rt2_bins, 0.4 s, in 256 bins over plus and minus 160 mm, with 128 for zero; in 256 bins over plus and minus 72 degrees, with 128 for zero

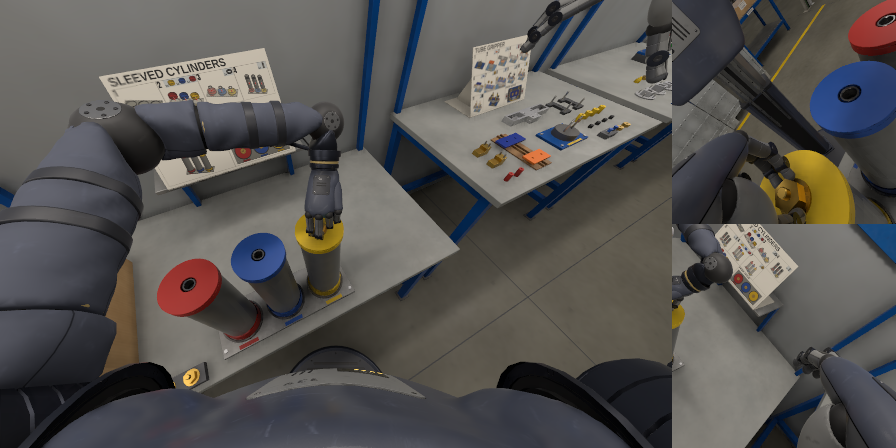R 502 -359 1368, -1 0 -100, 71 70 0, 96, tips 15 -32 111, 21 124 112, 4 125 112, -12 126 109, -30 121 88. L 426 42 1068, 0 0 -100, 100 -7 0, 28, tips 17 -26 124, 24 -68 125, 6 -68 125, -10 -40 64, -21 -39 58. Base. Head 0 55. Camera 122 0 1505, 57 0 -82, 0 -100 0

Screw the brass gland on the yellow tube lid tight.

0 128 128 128 128 128 128 0 128 128 128 128 128 128 128 128 128 128 128 128 128 128 128 129 127 128 128 128 85 226 127 124 127 128 131 127 128 131 127 128 128 126 128 128 127 128 128 128 128 128
